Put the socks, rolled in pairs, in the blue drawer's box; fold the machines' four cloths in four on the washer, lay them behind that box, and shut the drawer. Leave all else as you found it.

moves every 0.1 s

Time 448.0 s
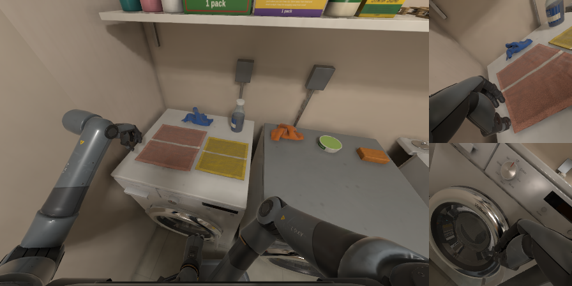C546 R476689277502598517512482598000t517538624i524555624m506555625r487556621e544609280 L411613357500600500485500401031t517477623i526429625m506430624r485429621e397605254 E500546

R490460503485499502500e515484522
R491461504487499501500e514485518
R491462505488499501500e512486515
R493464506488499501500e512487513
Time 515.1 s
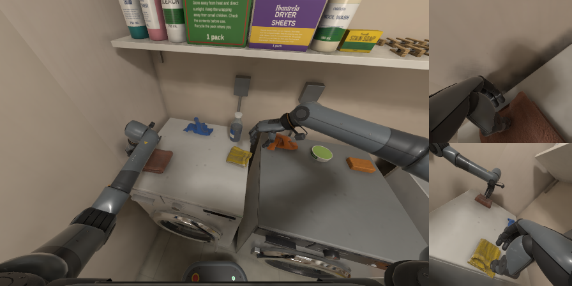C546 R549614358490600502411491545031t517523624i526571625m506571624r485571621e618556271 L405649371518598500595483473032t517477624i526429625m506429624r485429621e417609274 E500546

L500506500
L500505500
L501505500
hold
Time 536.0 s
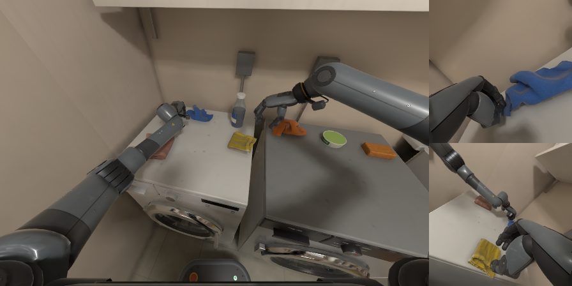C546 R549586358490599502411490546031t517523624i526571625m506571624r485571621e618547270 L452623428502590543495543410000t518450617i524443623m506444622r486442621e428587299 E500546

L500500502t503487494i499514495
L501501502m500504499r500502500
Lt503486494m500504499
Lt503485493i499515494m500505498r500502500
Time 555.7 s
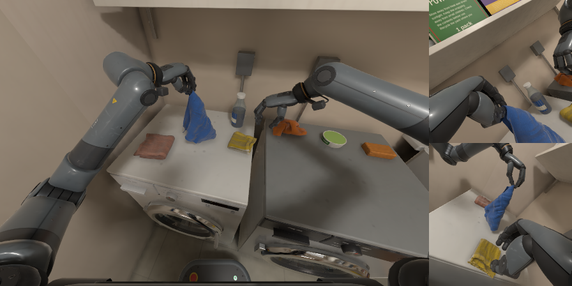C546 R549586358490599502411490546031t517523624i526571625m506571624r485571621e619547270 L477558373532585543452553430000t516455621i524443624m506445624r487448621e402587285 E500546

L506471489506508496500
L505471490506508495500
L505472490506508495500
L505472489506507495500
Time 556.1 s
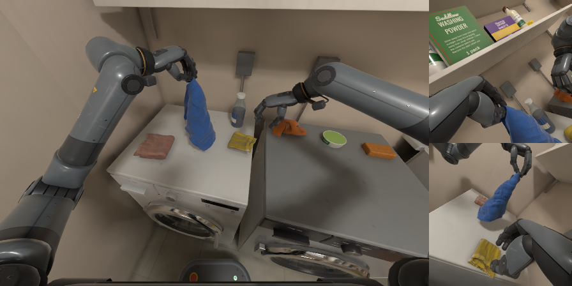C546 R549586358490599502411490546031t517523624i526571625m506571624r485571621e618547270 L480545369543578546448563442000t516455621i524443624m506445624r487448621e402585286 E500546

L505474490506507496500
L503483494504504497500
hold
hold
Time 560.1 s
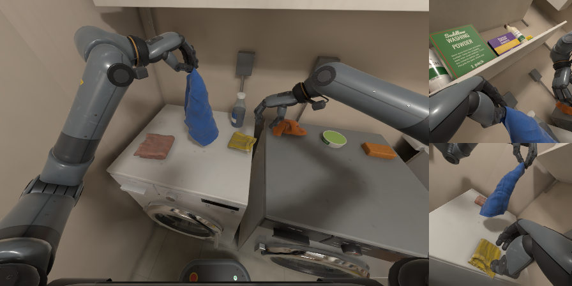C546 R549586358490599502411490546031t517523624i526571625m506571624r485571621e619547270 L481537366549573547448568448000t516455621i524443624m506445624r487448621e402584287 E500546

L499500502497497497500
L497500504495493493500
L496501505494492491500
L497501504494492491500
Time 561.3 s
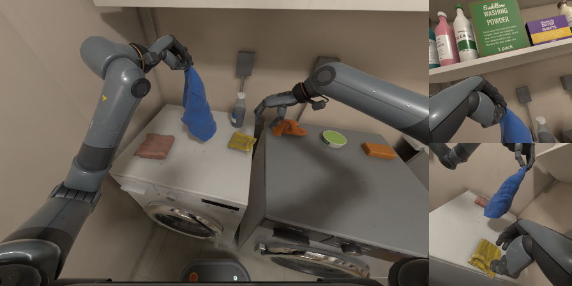C546 R549586358490600502411490546031t517523624i526571625m506571624r485571621e619547270 L478538371557567547493561421000t516455621i524443624m506445623r487448621e410592287 E500546

L497501505493492492500
L496501505494492492500
L496501504494491492500
L497501504494491492500
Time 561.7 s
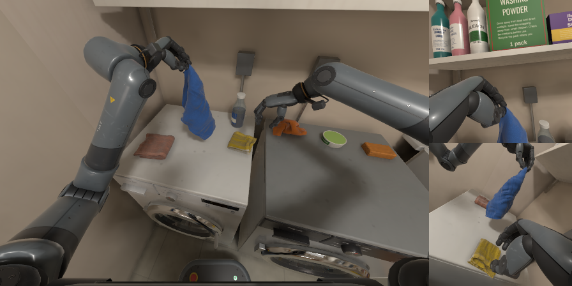C546 R549586358490600502411490546031t517523624i526571625m506571624r485571621e619547270 L476539373560564548511552416000t516455621i524443624m506445623r487448621e414594288 E500546

L497500505494492491500
L497500505493492491500
L496501504493491492500
L497501504494491492500
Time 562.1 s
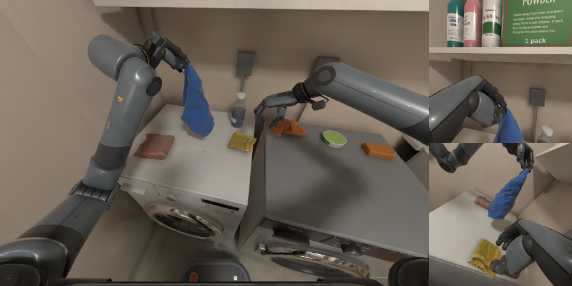C546 R549586358490600502411490546031t517523624i526571625m506571624r485571621e618547270 L475539375562561549528541413000t516455621i524443624m506445623r487448621e418595290 E500546

L497501504494492492500
L497501504494492492500
L497501504493492492500
L497501504493492492500
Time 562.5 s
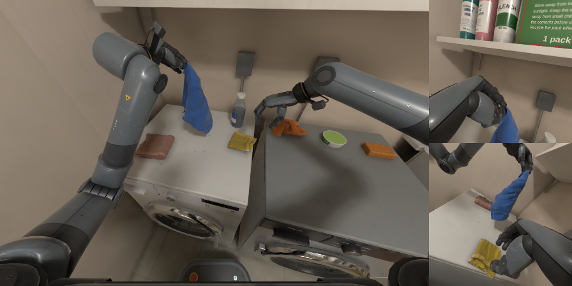C546 R549586358490600502411490546031t517523624i526571625m506571624r485571621e618547270 L474539377564558551543528414000t516455621i524443624m506445623r487448621e422595291 E500546

L497501504494491492500
L497501504494491492500
L497500504494492491500
L497500505493492491500
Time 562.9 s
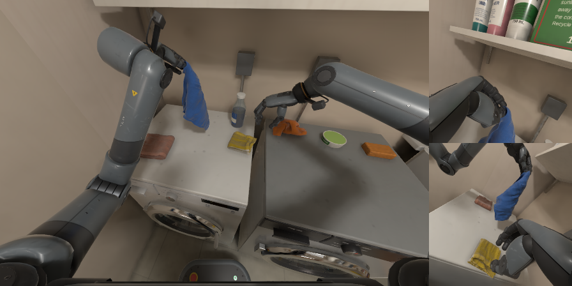C546 R549586358490600502411490546031t517523624i526571625m506571624r485571621e618547270 L472540379564554554557513419000t516455621i524443624m506445623r487448621e427594293 E500546

L497501505493491492500
L497501504494492493500
L498501502496495495500
hold
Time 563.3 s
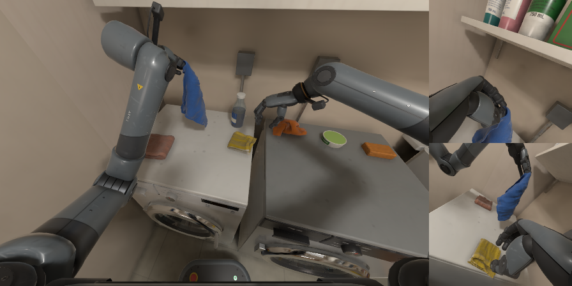C546 R549586358490599502411490546031t517523624i526571625m506571624r485571621e618547270 L471540381564553556565500424000t517455621i524443624m506445623r487448621e431593295 E500546

hold
hold
hold
hold
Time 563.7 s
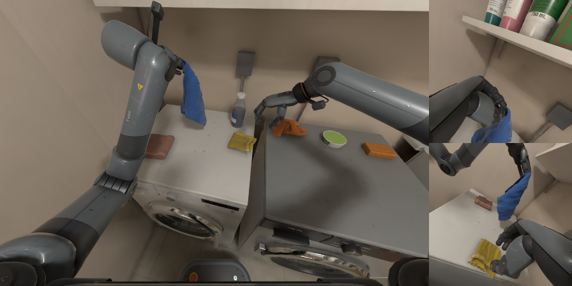C546 R549586358490599502411490546031t517523624i526571625m506571624r485571621e619547270 L471540381564552556566499425000t517455621i524443624m506445623r487448621e431593295 E500546

hold
hold
hold
hold
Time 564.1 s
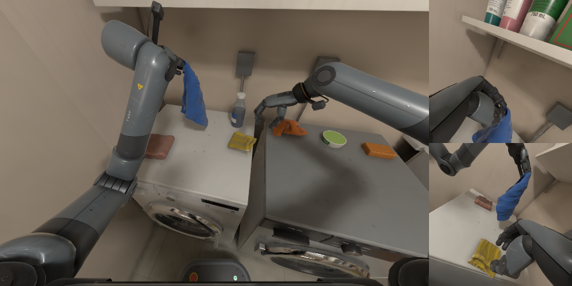C546 R549586358490599502411490546031t517523624i526571625m506571624r485571621e619547270 L471540381564552556566500425000t517455621i524443624m506445623r487448621e431593295 E500546

hold
hold
hold
hold
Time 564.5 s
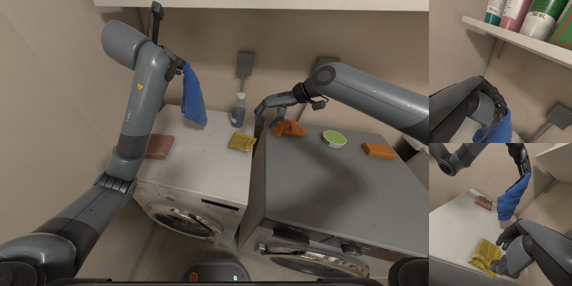C546 R549586358490599502411490546031t517523624i526571625m506571624r485571621e618547270 L471540381564552556566500425000t517455621i524443624m506445623r487448621e431593295 E500546

hold
hold
hold
hold
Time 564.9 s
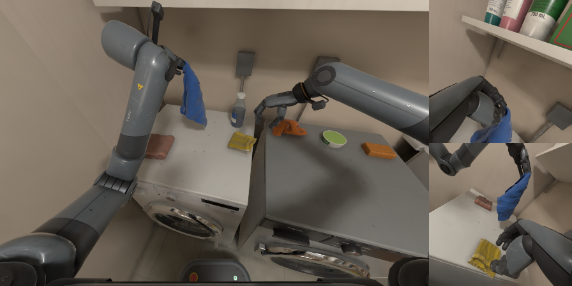C546 R549586358490599502411490546031t517523624i526571625m506571624r485571621e618547270 L471540381564552556566500425000t517455621i524443624m506445623r487448621e431593295 E500546

hold
hold
hold
hold
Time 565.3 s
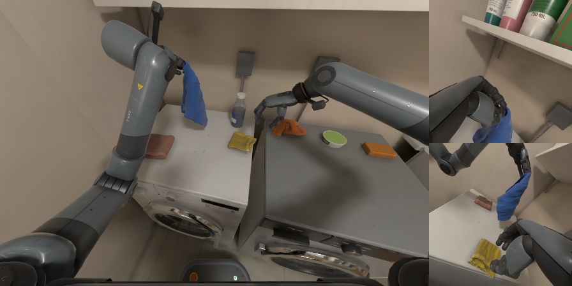C546 R549586358490599502411490546031t517523624i526571625m506571624r485571621e618547270 L471540381564552556566500425000t517455621i524443624m506445623r487448621e431593295 E500546

hold
hold
hold
hold
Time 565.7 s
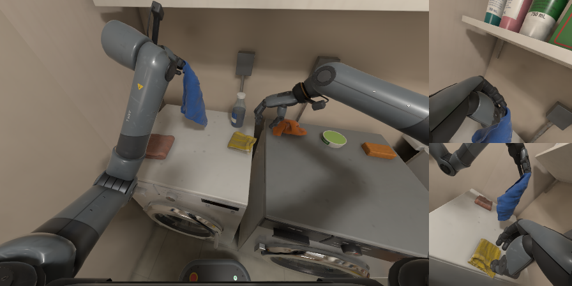C546 R549586358490599502411490546031t517523624i526571625m506571624r485571621e618547270 L471540381564552556566500425000t517455621i524443624m506445623r487448621e431593295 E500546

hold
hold
hold
hold
hold
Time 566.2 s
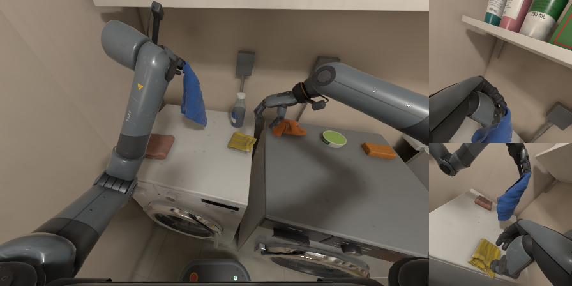C546 R549586358490599502411490546031t517523624i526571625m506571624r485571621e618547270 L471540381564552556566500425000t517455621i524443624m506445623r487448621e431593295 E500546

hold
hold
hold
L504500503503504504500
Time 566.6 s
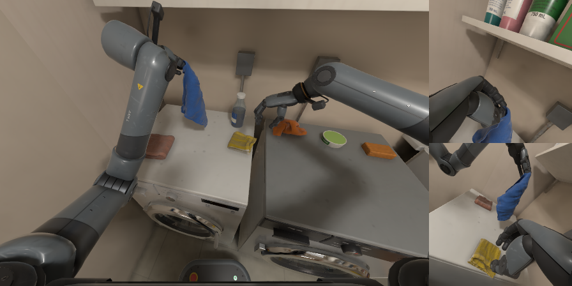C546 R549586358490599502411490546031t517523624i526571625m506571624r485571621e618547270 L471540381564552556565501424000t517455621i524443624m506445623r487448621e431593295 E500546

L508501506505508509500
L509502507505509511500
L509501507506509510500
L509501507506510510500e490496499
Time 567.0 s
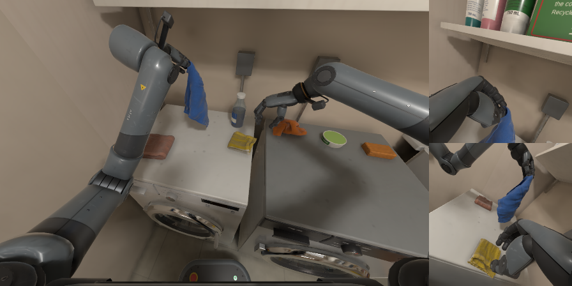C546 R549586358490599502411490546031t517523624i526571625m506571624r485571621e618547270 L475541384563558552553517417000t516455621i524443624m506445623r487448621e428592295 E500546

L509502507506509510500e489495500
L509501507506509510500e492495501
L509501507506510510500
L509501507506509510500
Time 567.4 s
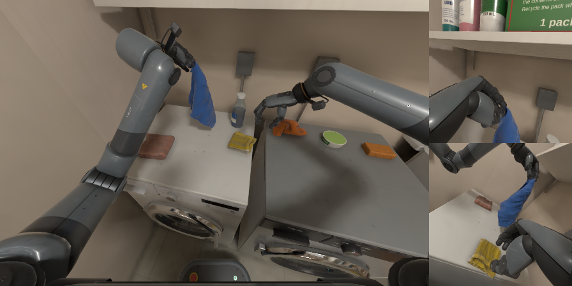C546 R549586358490599502411490546031t517523624i526571625m506571624r485571621e618547270 L479542388560564548537532412000t516455620i524443624m506445623r487448621e424590296 E500546

L509502506505509510500
L509502506505509510500
L509502507506509510500
L509501507506509510500
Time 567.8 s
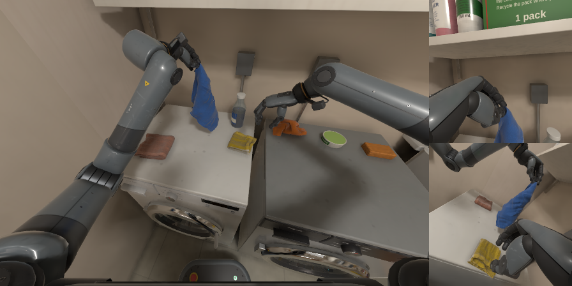C546 R549586358490599502411490546031t517523624i526571625m506571624r485571621e619547270 L483543391556569546518544412000t516455620i524443624m506445624r487448621e422587297 E500546

L510501507505509510500
L509501506506510510500
L509501506506510510500
L510502506506509510500
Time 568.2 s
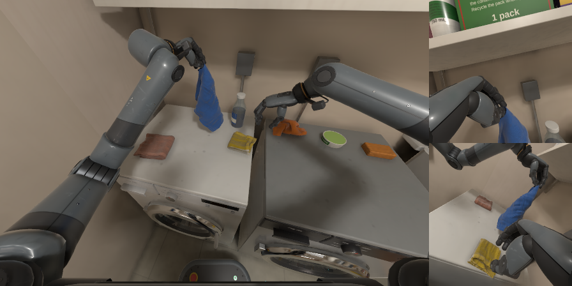C546 R549586358490600502411490546031t517523624i526571625m506571624r485571621e619547270 L488544394551574544498552415000t516455620i524443624m506445624r487448621e421583298 E500546

L509502507506509510500
L509501507505509510500
L509501507505509510500
L510501506506509510500
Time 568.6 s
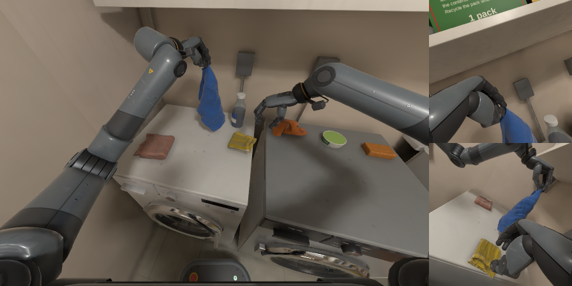C546 R549586358490600502411490546031t517523624i526571625m506571624r485571621e618547270 L492545397545578544478557421000t516455620i524444624m506445624r487448621e420578300 E500546

L510502506506509510500
L509502506506509510500
L509502506505509510500
L508503505505508509500
